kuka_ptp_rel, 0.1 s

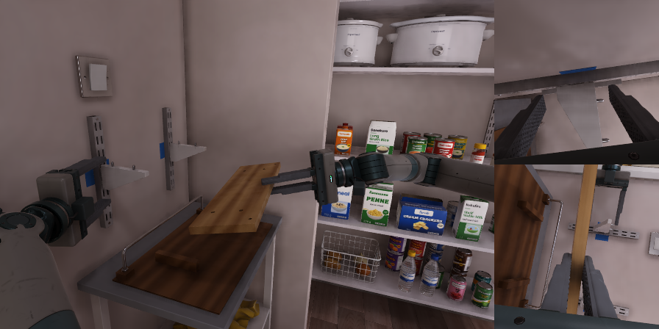R joints 85 25 -80 117 26 -44 -24, 652 145 996, 60 78 -19, 14 13 98, 16. L joints 68 55 -46 60 140 -44 21, 854 469 1017, 78 -62 0, 0 0 100, 90. Torso joints 510. Base. Camera 184 609 1238, 73 -62 -27, -64 -77 3

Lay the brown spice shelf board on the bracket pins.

R: PTP_REL {A1 -1.09, A2 -1.82, A3 1.47, A4 -3.11, A5 -3.19, A6 1.80, A7 0.01}
R: GRIP(0.0)
L: PTP_REL {A1 2.14, A2 1.46, A3 -1.58, A4 0.75, A5 -1.04, A6 -3.10, A7 3.67}
L: GRIP(110.0)
